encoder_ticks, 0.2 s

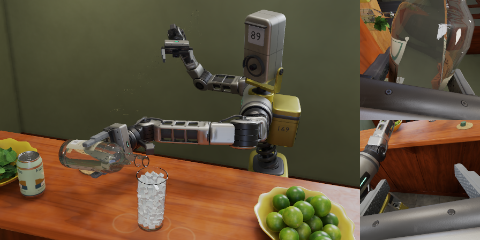R joints 77 23 -20 83 -58 98 -31, 414 -76 1325, -28 91 -31, 96 29 -1, 110. L joints -12 113 5 86 22 -63 -10, 472 710 1274, 44 90 -3, 26 -9 96, 78. Torso joints 442. Camera 107 1495 1816, 16 -88 -44, -98 -20 6
2921,2314,1821,2992,1393,3168,1698,110,1909,3330,2106,3031,2293,1334,1937,78,442

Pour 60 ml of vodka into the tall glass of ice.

2919,2316,1823,2995,1394,3168,1698,110,1916,3329,2107,3035,2293,1331,1937,68,442
